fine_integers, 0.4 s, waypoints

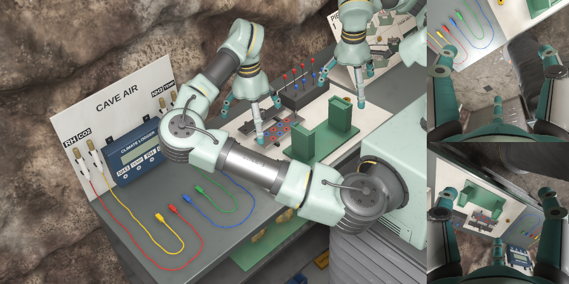R 357 -138 323, 0 0 -100, 0 100 0, 142, tips 0 -82 147, 71 41 147, -71 41 147. L 427 149 345, 0 0 -100, 0 -100 0, 142, tips 0 82 147, 71 -41 147, -71 -41 147. Base. Camera -341 728 1159, 64 -37 -67, -60 -78 -14
35727,-13786,32271,-36,-31388,-29,14210,0,-8181,14668,7068,4079,14675,-7068,4079,14675,42684,14905,34478,-31412,-11,25,14210,0,8202,14656,7110,-4106,14652,-7110,-4105,14652,0,0,0

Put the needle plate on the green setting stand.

35800,-13824,32250,-35,-31396,-25,14210,0,-8180,14669,7068,4079,14675,-7068,4079,14675,42757,14862,34462,-31415,-3,14,14210,0,8202,14656,7110,-4106,14652,-7110,-4105,14652,2770,-2846,2250
